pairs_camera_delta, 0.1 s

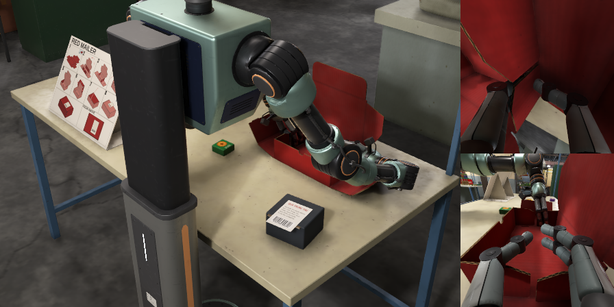R 337 -11 1841, -66 -31 68, 73 -47 50, 12, tips 0 -15 145, 12 14 147, -12 14 147. L 222 -47 2022, 50 83 25, -48 2 88, 0, tips 0 2 141, 12 -9 148, -12 -11 147. Base. Camera 1048, -3 -85 -52

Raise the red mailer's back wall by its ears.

R: position x=-2 y=+5 z=+2 rotation rx=+0.1 ry=-0.3 rz=+0.5 grip=+3 thumb thumb_x=+0 thumb_y=-2 thumb_z=+0 index index_x=+0 index_y=+0 index_z=+0 middle middle_x=+0 middle_y=+0 middle_z=+0 | L: position x=-1 y=+4 z=+2 rotation rx=-0.3 ry=-0.5 rz=+0.7 thumb thumb_x=+0 thumb_y=-2 thumb_z=-1 index index_x=+0 index_y=+3 index_z=-1 middle middle_x=+0 middle_y=+3 middle_z=-1 | base forward=+0 left=+0 turn_left=+0.0
